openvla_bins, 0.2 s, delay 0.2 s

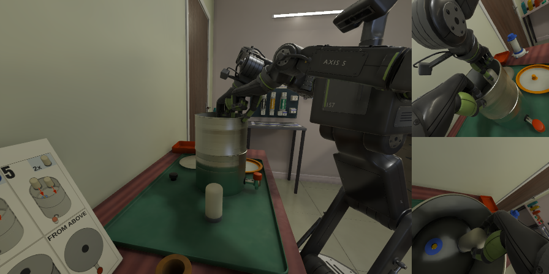R 75 -60 728, -2 97 23, -59 -19 79, 27, tips 14 17 124, 15 74 125, 7 44 68, -10 40 61, -21 40 55. L 119 -60 605, -18 89 42, 61 43 -67, 0, tips 16 -42 123, 17 -54 125, 6 -45 62, -10 -43 56, -22 -42 51. Base. Camera 359, 1 -97 -23

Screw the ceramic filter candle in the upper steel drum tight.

128 128 128 128 128 128 33 127 123 129 127 132 129 128 128 127 128 129 126 128 128 128 128 128 128 128 128 128 0 128 128 128 128 128 128 128 128 128 128 128 128 128 128 128 128 128 128
